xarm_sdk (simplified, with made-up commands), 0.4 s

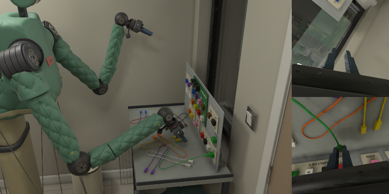R 838 -105 56, 54 7 -84, -14 99 0, 11. L 712 424 541, 88 2 -48, -20 92 -34, 24. Base. Camera 501 -1434 983, 8 90 -44, 99 -10 -2
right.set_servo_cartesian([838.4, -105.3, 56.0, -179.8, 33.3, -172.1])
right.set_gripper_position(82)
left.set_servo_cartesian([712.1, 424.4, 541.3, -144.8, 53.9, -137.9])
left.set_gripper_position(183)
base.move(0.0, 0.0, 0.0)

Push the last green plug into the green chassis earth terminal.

right.set_servo_cartesian([816.7, -147.7, 141.2, -179.7, 33.3, -173.8])
right.set_gripper_position(4)
left.set_servo_cartesian([712.3, 424.7, 541.2, -144.9, 53.8, -138.0])
